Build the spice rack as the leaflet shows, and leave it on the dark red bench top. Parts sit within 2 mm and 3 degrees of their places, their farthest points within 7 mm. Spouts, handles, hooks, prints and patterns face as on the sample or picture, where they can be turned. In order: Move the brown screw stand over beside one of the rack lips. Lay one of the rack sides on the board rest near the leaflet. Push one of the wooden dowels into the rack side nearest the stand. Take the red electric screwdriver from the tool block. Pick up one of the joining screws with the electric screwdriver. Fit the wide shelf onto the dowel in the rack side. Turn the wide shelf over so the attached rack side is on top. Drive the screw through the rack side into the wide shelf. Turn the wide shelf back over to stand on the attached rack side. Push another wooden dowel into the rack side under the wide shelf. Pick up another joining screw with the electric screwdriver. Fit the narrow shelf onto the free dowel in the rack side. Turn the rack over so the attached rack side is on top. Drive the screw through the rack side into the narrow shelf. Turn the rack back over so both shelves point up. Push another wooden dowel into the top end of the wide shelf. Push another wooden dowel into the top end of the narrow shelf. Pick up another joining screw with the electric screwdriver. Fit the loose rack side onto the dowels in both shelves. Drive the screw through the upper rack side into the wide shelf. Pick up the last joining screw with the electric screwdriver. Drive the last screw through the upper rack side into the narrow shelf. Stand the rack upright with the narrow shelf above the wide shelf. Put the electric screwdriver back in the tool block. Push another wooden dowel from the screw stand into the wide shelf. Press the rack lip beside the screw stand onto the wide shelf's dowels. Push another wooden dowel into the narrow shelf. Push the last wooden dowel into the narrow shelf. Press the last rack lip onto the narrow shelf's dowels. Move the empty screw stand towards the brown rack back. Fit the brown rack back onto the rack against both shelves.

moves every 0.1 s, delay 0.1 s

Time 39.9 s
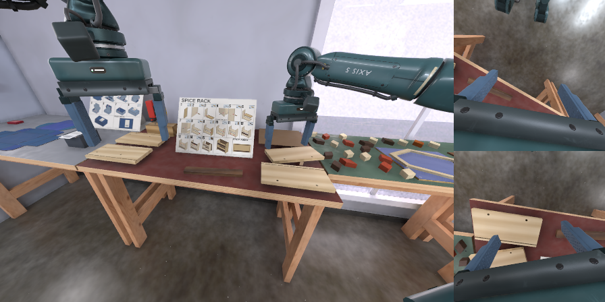C530 R544554351500600500402500481110e596512298 L455532313501600501402501481110e404490259 E489529

hold
R500497500 L500497500
R500491500e500491500 L500491500e500491500
R500482500e500482500 L500482500e500482500
R500476500e500477500 L500476500e500477500
R500474500e499477500 L500474500e501477500
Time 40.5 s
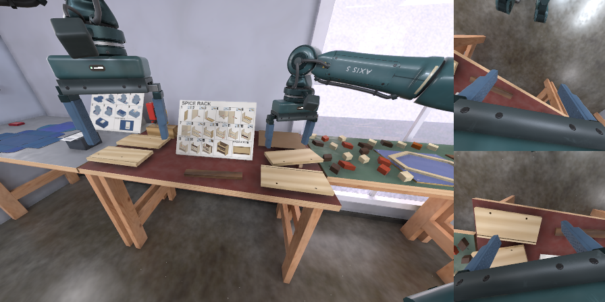C530 R544553351500600500402500481110e596513298 L455532313501600501402501481110e404491259 E489529

R500476500e499478500 L500477500e501478500
R500480500e500479500 L500480500e500480500
R500486500e501482500 L500486500e498481500
Re501490500 L500494500e498489500
hold
